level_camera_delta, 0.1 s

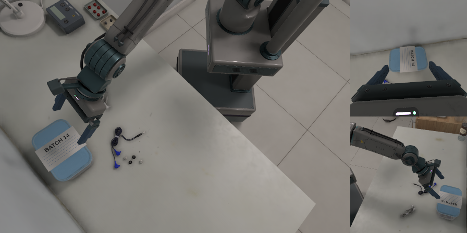R -225 614 186, -51 74 -43, -64 0 76, 110. Camera 799, 9 94 33, 100 -9 0

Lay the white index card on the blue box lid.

R504497504500500500500
